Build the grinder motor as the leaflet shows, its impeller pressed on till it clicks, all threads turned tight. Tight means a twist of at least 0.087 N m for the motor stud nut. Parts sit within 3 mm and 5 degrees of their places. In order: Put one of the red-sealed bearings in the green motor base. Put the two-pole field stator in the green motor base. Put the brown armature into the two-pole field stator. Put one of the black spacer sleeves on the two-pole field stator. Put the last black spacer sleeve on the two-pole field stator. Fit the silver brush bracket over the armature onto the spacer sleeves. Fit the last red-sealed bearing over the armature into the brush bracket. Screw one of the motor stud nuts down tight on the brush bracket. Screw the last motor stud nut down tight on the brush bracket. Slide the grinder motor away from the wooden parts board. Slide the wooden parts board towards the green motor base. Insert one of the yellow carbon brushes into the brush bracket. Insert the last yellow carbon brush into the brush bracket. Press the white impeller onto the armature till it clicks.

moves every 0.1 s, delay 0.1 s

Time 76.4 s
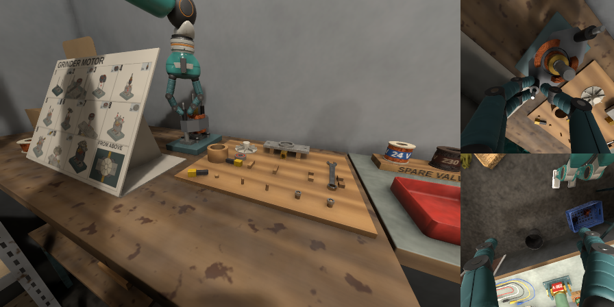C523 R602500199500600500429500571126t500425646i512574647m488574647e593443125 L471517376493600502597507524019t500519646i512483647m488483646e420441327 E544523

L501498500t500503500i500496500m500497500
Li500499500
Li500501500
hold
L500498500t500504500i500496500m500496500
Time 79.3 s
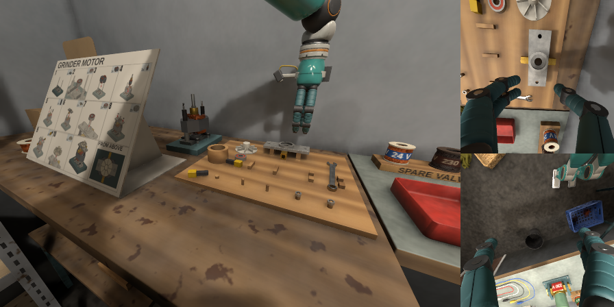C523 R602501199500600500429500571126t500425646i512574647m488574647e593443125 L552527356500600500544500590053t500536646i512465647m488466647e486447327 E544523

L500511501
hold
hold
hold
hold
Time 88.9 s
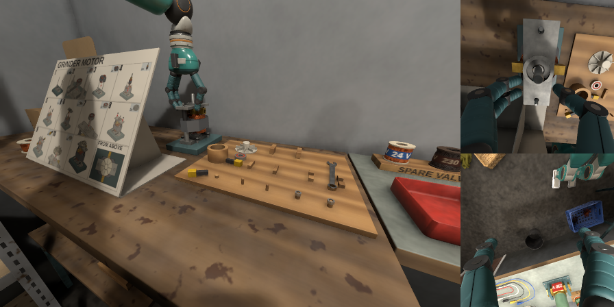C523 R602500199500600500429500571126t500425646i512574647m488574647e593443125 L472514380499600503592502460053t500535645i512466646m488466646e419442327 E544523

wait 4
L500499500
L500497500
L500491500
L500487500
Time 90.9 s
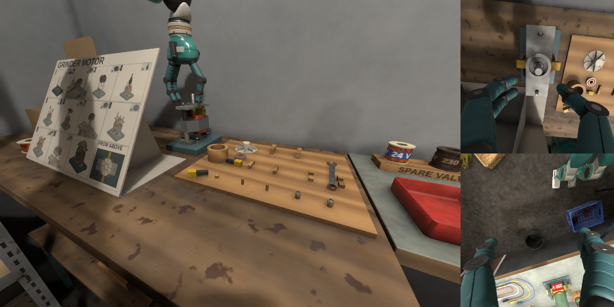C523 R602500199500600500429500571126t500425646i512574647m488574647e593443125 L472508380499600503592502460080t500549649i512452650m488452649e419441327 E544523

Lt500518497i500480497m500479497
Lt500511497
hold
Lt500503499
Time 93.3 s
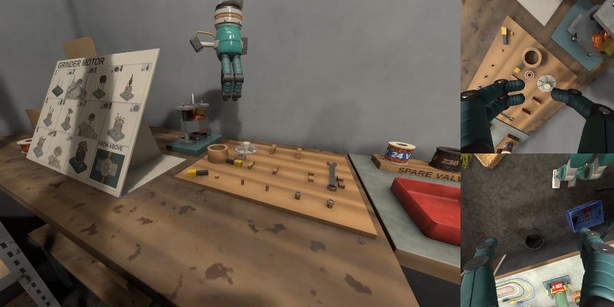C523 R602501199500600500429500571126t500425646i512574647m488574647e593443125 L505511356499600500470500595037t500530631i512476630m488475630e439434330 E544523

L515535490500470499500t500495497
L511538492500478500500i500499500
L507538495500487500500e516509505
L503533498500493499500e513508504
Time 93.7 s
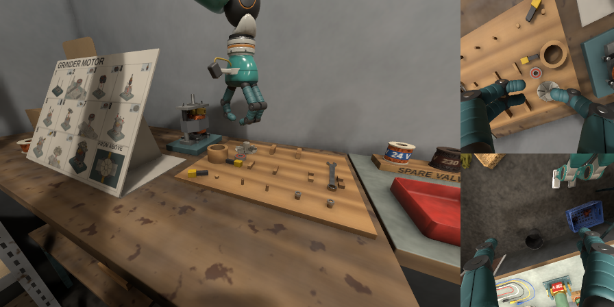C523 R602501199500600500429500571126t500425646i512574647m488574647e593443125 L511527352499600500436500577034t500527629i512476630m488475630e447437332 E544523

L501527499e507510504
L500521500e506508503
L500516500500500500500e506506502
L500508500
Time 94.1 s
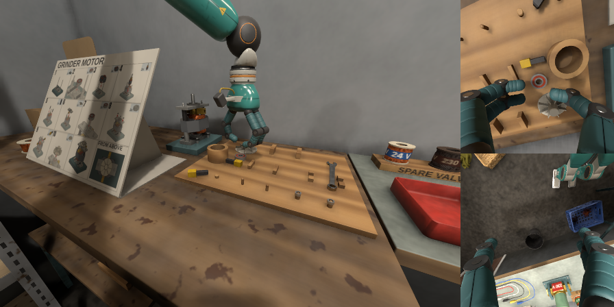C523 R602501199500600500429500571126t500425646i512574647m488574647e593443125 L512539352500600500433500574034t500526629i512475630m488475630e450441334 E544523

hold
hold
hold
hold
L500507501
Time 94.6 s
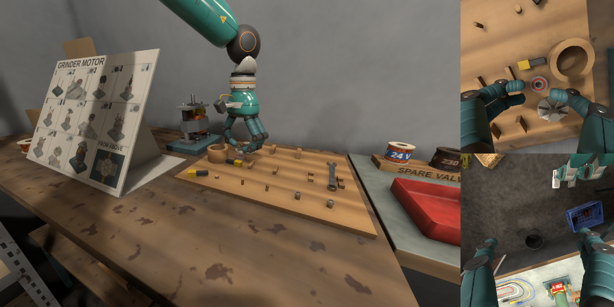C523 R602501199500600500429500571126t500425646i512574647m488574647e593443125 L512540352500600500433500574034t500526629i512475630m488475630e451441334 E544523

L500514501
L500515501
L501511501
L500506500
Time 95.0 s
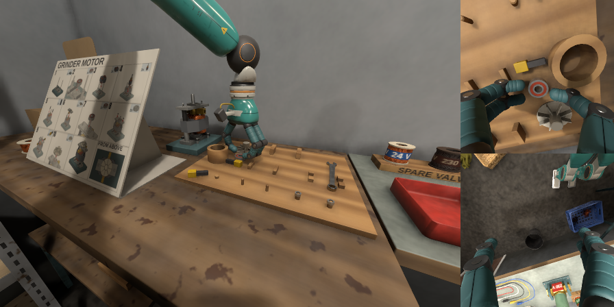C523 R602501199500600500429500571126t500425646i512574647m488574647e593443125 L512546352500600500433500574034t500526629i512475630m488475630e452444335 E544523

L500502499
hold
Lt500497500i500504500m500504500
Lt500489500i500511500m500511500
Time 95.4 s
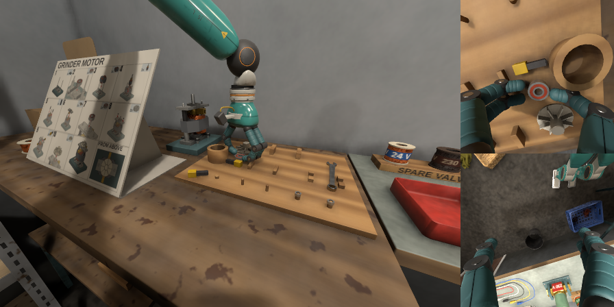C523 R602501199500600500429500571126t500425646i512574647m488574647e593443125 L512546352500600500433500574031t500525629i512477630m488477630e453444335 E544523

Lt500499500i500501500m500501500
Lt500498498i500502499m500502499
Lt500497497i500502498m500503498
Lt500495498i500504498
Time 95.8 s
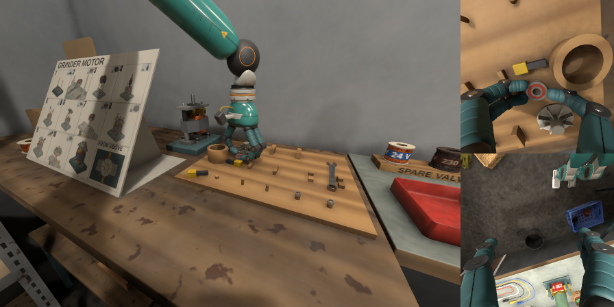C523 R602501199500600500429500571126t500425646i512574647m488574647e593443125 L512546352500600500433500574024t500521628i512480630m488480630e453444335 E544523

Li500503499
Li500504499m500504499
Lt500496499
Lm500505499
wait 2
L500488500
L500474500
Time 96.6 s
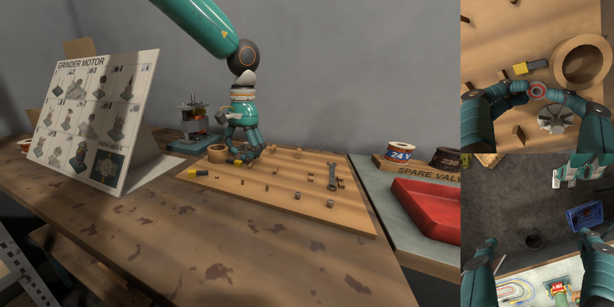C523 R602501199500600500429500571126t500425646i512574647m488574647e593443125 L512545352500600500433500574023t500521629i512481630m488481631e452443334 E544523

L500462501
L499455501
L497451502
L494450505
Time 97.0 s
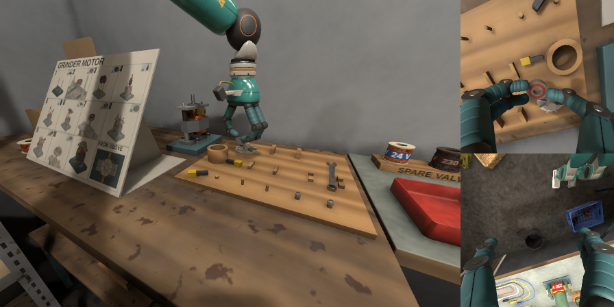C523 R602501199500600500429500571126t500425646i512574647m488574647e593443125 L512528352500600500433500574023t500521629i512481630m488481631e445436332 E544523

L488452511500499500500e483485492
L482456516e482488493
L475464523500498500500e480494494
L469474529
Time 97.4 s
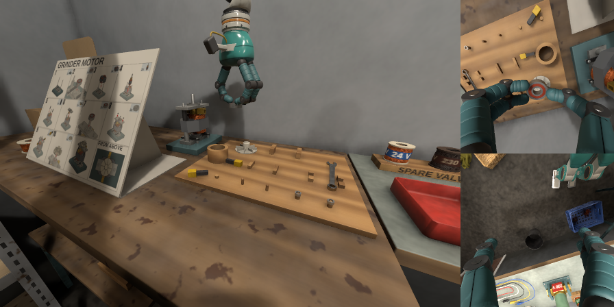C523 R602501199500600500429500571126t500425646i512574647m488574647e593443125 L505507358501600500432500573023t500521629i512481630m488481631e437431328 E544523

L465485533500498501500
L464494535500498501500
L464498535500498500500
L466500532
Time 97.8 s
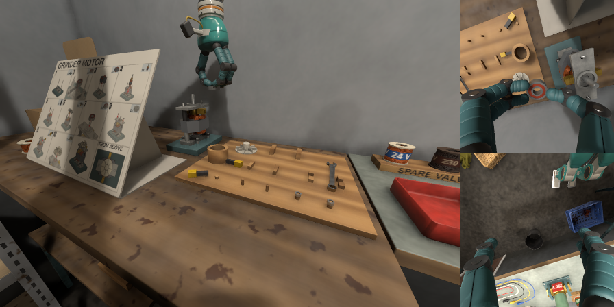C523 R602501199500600500429500571126t500425646i512574647m488574647e593443125 L490501373500600500430501571023t500521629i512481630m488481631e429434328 E544523

L470502528501499500500
L475503524501498501500
L481504518
L486505513
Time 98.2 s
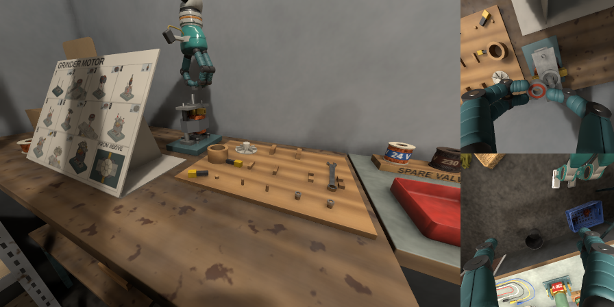C523 R602501199500600500429500571126t500425646i512574647m488574647e593443125 L477502385500600500428500569023t500521629i512481630m488481631e428437329 E544523

L493503507
L498501502
hold
hold
hold
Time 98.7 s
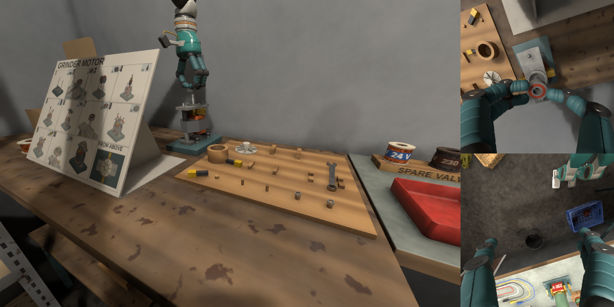C523 R602501199500600500429500571126t500425646i512574647m488574647e593443125 L475503387500600500428500570023t500521629i512481630m488481631e428438329 E544523

L501500500501500499500t500495497i500503499m500504498
L501501500503500499500
L501502500503500499500
L500504500e499498498
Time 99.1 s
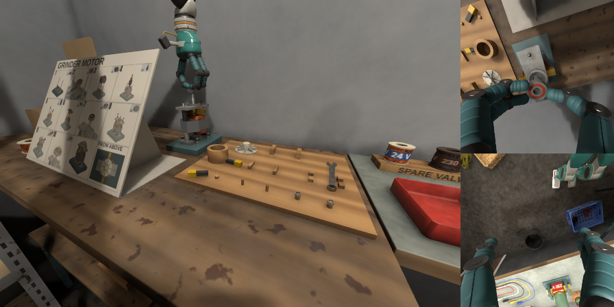C523 R602501199500600500429500571126t500425646i512574647m488574647e593443125 L475504387501600503428498570023t500521629i512481630m488481631e426438328 E544523

L500505500
L501505500
L500506500
L500505500
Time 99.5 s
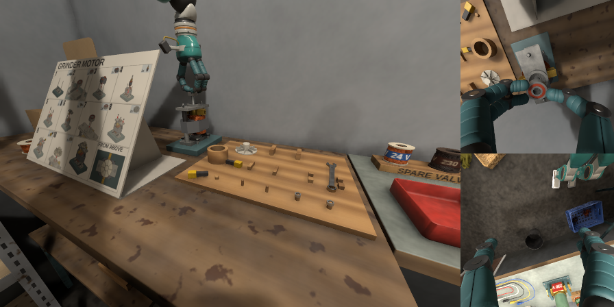C523 R602501199500600500429500571126t500425646i512574647m488574647e593443125 L475506387501600504428498570023t500521629i512481630m488481631e426438328 E544523

L500507500
L499508500
L500500501
L500499500
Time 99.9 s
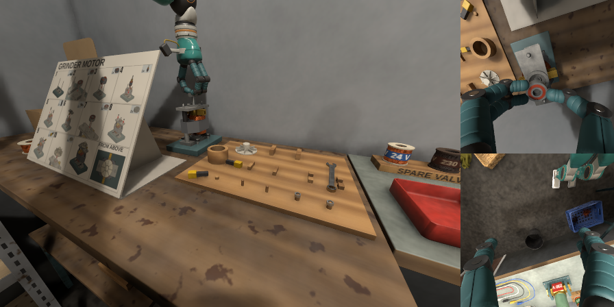C523 R602501199500600500429500571126t500425646i512574647m488574647e593443125 L475507388501600503428498569024t500521628i512481630m488480631e427438329 E544523

hold
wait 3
Lt500496499i500503499
L499500500t500498499i500501499m500502499
Lt500501500i500499500m500499500
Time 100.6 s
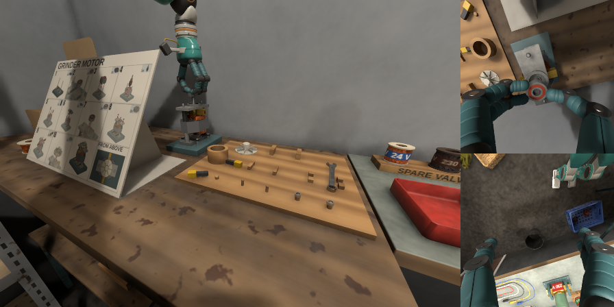C523 R602501199500600500429500571126t500425646i512574647m488574647e593443125 L475507387501600503428498569024t500521629i512481631m488480631e426438328 E544523

Lt500502500i500498500m500498500
Lt500503500i500496500m500496500
Lt500504500i500496500m500496500
Li500496500
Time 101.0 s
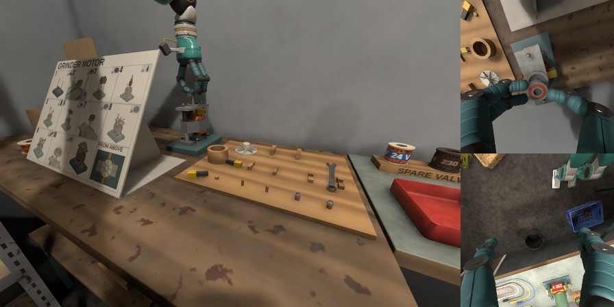C523 R602501199500600500429500571126t500425646i512574647m488574647e593443125 L475507387501600503428499569028t500523629i512478631m488478631e426438328 E544523

Lt500502501i500498500
hold
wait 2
L501497500
L501493500
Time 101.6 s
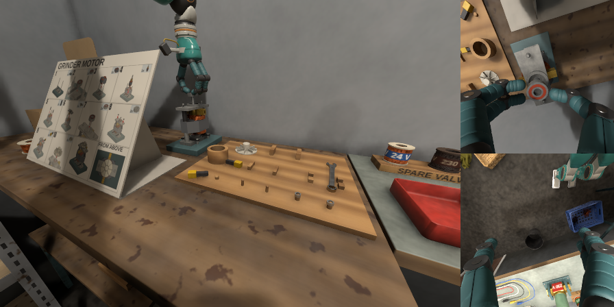C523 R602501199500600500429500571126t500425646i512574647m488574647e593443125 L475507387501600503428499569033t500526630i512476631m488476631e426438328 E544523

L501493501
L500496500t500497500i500502500m500502500
Lt500493500i500505500m500505500
L500500500t500494500
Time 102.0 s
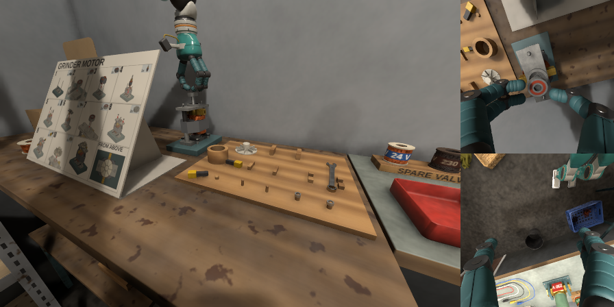C523 R602501199500600500429500571126t500425646i512574647m488574647e593443125 L475505387501600503428498569031t500525630i512477631m488476631e426437328 E544523

Li500505500m500505500
Lt500498500i500505500m500505500
Li500505500m500505500
Lt500498500
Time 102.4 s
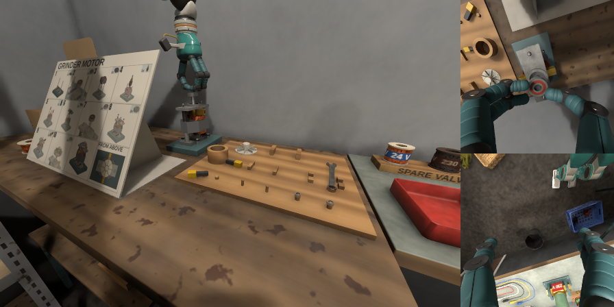C523 R602501199500600500429500571126t500425646i512574647m488574647e593443125 L475505387501600503428499569020t500519630i512483631m488483631e427437328 E544523

L500502500t500497500
L500504500t500498499i500502499m500502499
L500505500t500500499i500501500m500501500
L500506500t500499499i500502499m500502499
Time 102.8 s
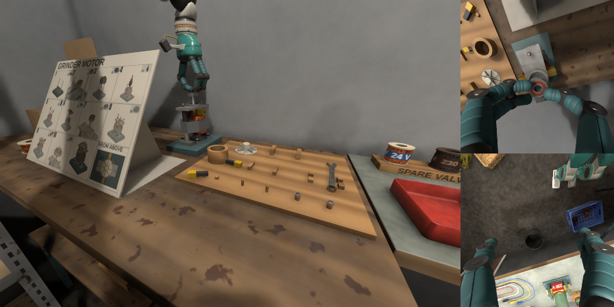C523 R602501199500600500429500571126t500425646i512574647m488574647e593443125 L475506387501600503428499569014t500517629i512486630m488486630e427438328 E544523

L500508500t500495498i500504499m500504499
L500511501t500494498i500504499
L499512501500500501500
L498513501t500499501i500500501
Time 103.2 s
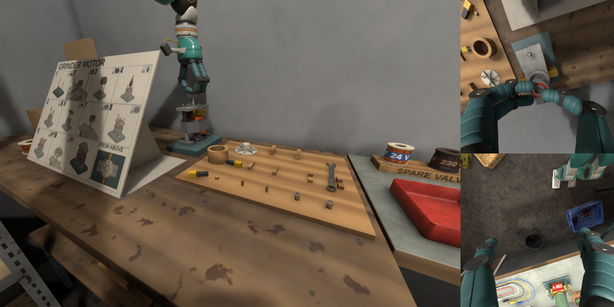C523 R602501199500600500429500571126t500425646i512574647m488574647e593443126 L476508388502600504428498570005t500512626i512489628m488490628e427438329 E544523

L498515501t500502503m500498502
L498515501i500497502m500497502
L498515501t500504505
Li500496503m500496503
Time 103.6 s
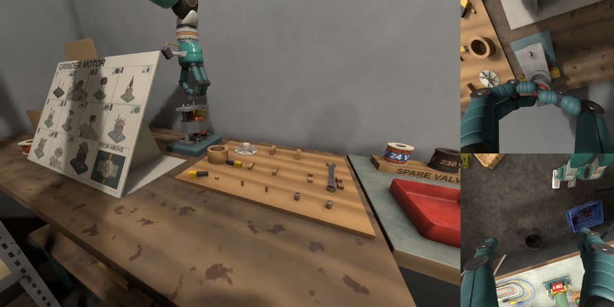C522 R602502199500600500429500571126t500425646i512574647m488574647e593443126 L476509388501600505428498570003t500510624i512490627m488491627e427439330 E544523

hold
Lt500505506i500496504
hold
Lm500496504
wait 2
L497507501497499501500
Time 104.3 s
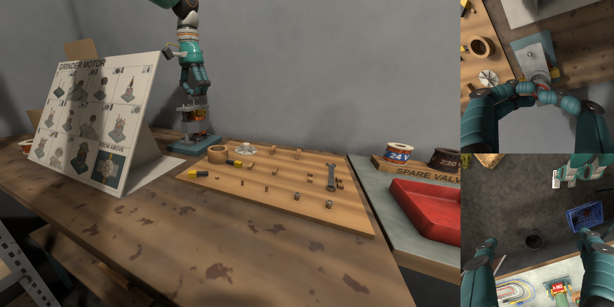C522 R602502199500600500429500571126t500425646i512574647m488574647e593443126 L476509388501600505428498570003t500510623i512490626m488490627e427439330 E544523

L497501502495499501500
L498498502496500501500
L498497501
hold
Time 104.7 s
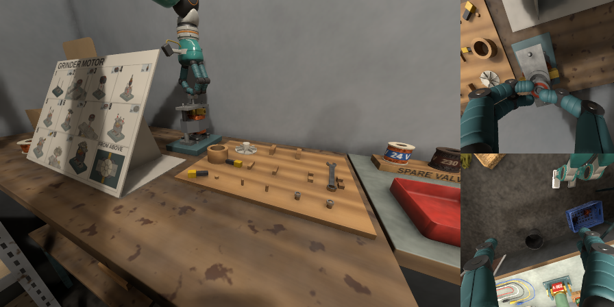C523 R602501199500600500429500571126t500425646i512574647m488574647e593443125 L476508387500600500428500569008t500512627i512487630m488487630e429439330 E544523

L499499500t500503502m500498501
L499500500i500499500m500499500
L499501501t500502501
hold
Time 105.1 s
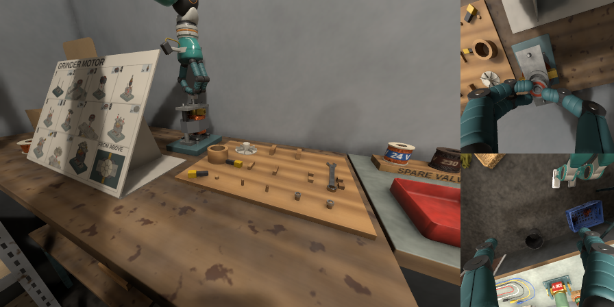C523 R602501199500600500429500571126t500425646i512574647m488574647e593443125 L475507387500600500428500569012t500515629i512486630m488486631e429439329 E544523

hold
R500500500 L500500500
hold
hold
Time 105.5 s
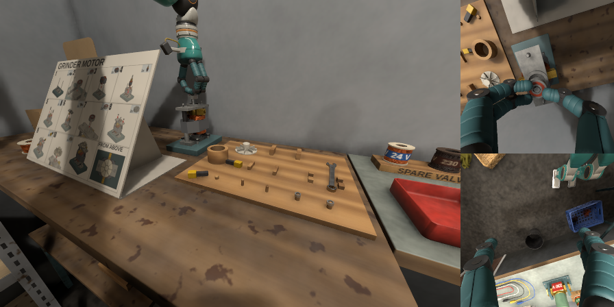C523 R602501199500600500429500571126t500425646i512574647m488574647e593443125 L475507388500600500428500569013t500516630i512486630m488486630e429439329 E544523

L500502500
L500503500
L500504500t500499500
L499506500
L499508500
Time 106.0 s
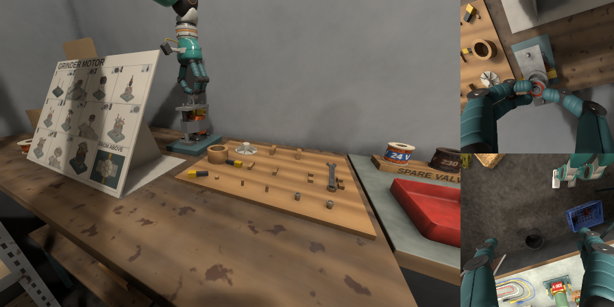C523 R602501199500600500429500571126t500425646i512574647m488574647e593443125 L475508388500600500428500569012t500515629i512486630m488486630e428439330 E544523

L499510500
L499512500t500501501i500500501
L499512500t500501502m500499502
Li500499502
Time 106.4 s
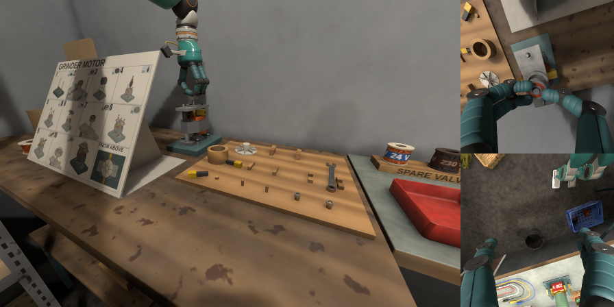C523 R602501199500600500429500571126t500425646i512574647m488574647e593443126 L475509388500600500428500569011t500515628i512486629m488487629e429440330 E544523

Lm500498502
Li500499503
Lt500502503i500498503m500498503
hold
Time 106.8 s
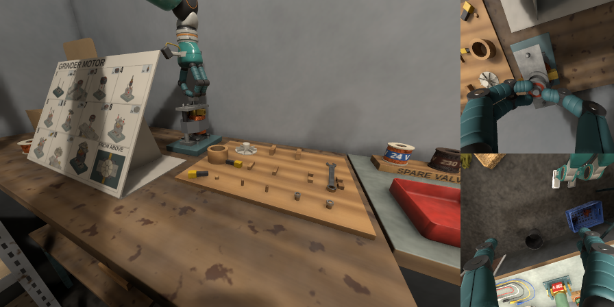C523 R602501199500600500429500571126t500425646i512574647m488574647e593443126 L475509388500600500428500569011t500515628i512486630m488487629e429440330 E544523

Lt500502503m500497503
Lt500502503
hold
L498509501t500503503i500497503
L498511501m500496503
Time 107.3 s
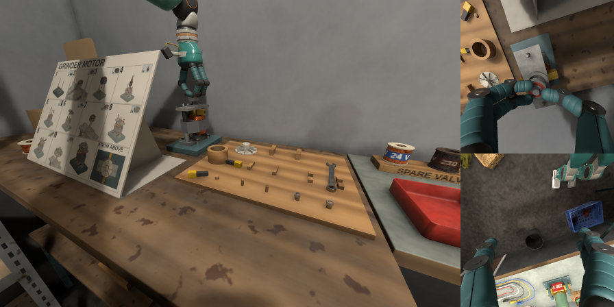C523 R602501199500600500429500571126t500425646i512574647m488574647e593443126 L475509388500600500428500569011t500515629i512486630m488487630e429440330 E544523

L498513500
L497514500
L497514500t500504504
L498513500
